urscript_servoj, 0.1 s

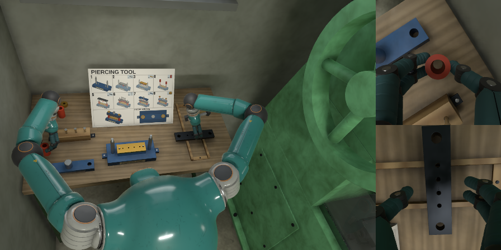R joints 87 74 -91 102 85 -85 -124, 440 -374 75, -5 -29 -95, -99 15 1, 76, tips 0 -47 146, 12 46 147, -12 46 147. L joints 84 44 -76 52 83 -107 -110, 529 333 77, -32 30 -90, 70 72 -1, 25, tips 0 22 145, 12 -20 147, -12 -21 147. Torso joints 485. Base. Camera -297 209 1216, 52 -37 -77, -38 -91 18
servoj([1.5262, 1.2969, -1.5796, 1.7864, 1.4870, -1.4800, -2.1694]) # right
rq_move(102) # right
set_thumb([0.000, -0.047, 0.146]) # right
set_index([0.012, 0.046, 0.147]) # right
set_middle([-0.012, 0.046, 0.147]) # right
servoj([1.4673, 0.7718, -1.3248, 0.9107, 1.4530, -1.8608, -1.9260]) # left
rq_move(204) # left
set_thumb([0.000, 0.022, 0.145]) # left
set_index([0.012, -0.020, 0.147]) # left
set_middle([-0.012, -0.021, 0.147]) # left
set_torso([0.485])
set_base([0.000, 0.000, 0.0000])

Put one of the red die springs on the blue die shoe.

servoj([1.5233, 1.2938, -1.5812, 1.7834, 1.4870, -1.4786, -2.1701]) # right
rq_move(101) # right
servoj([1.5012, 0.8477, -1.3271, 1.1417, 1.4894, -1.8482, -1.9553]) # left
rq_move(233) # left
set_thumb([0.000, 0.009, 0.141]) # left
set_index([0.012, -0.010, 0.144]) # left
set_middle([-0.012, -0.010, 0.143]) # left
set_base([0.000, 0.000, -0.0001])
